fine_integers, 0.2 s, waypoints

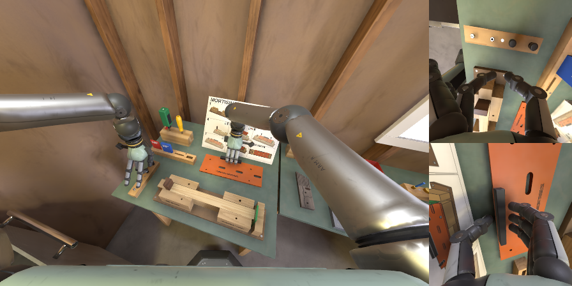R 612 -92 877, -28 7 -96, -92 25 29, 28, tips 0 -23 145, 23 22 147, 0 22 147, -23 22 147. L 491 310 972, -8 1 -100, 97 -24 -8, 13, tips 0 16 145, 23 -102 129, 0 -15 146, -23 -96 134. Base. Camera 136 3 1523, 68 1 -74, 1 -100 0
61221,-9174,87676,17880,-23336,-3341,2810,0,-2341,14516,2303,2226,14681,0,2239,14685,-2303,2213,14691,49112,30972,97229,-24289,-18984,814,1307,0,1619,14473,2303,-10237,12920,0,-1458,14649,-2303,-9644,13447,0,0,0

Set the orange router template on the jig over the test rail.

61194,-9199,87657,17865,-23316,-3385,2859,0,-2441,14416,2303,2127,14631,0,2140,14635,-2303,2218,14698,49815,32071,96515,-22667,-20959,909,1357,0,1612,14483,2303,-10267,12893,0,-1421,14619,-2303,-10104,13017,13,-2,0
